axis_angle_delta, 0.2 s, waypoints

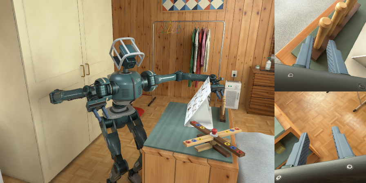R 415 -378 1024, 81 7 -58, 8 -100 0, 41. L 461 657 948, 75 -33 -57, -41 -91 0, 25. Base. Camera 1447 -823 1544, -79 52 -31, 55 83 -1

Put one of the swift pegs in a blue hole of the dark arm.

left position: 0.3 -0.2 -0.1; rotation: 0.68 -0.41 -0.61 0.1
base: 0.0 0.0 0.0
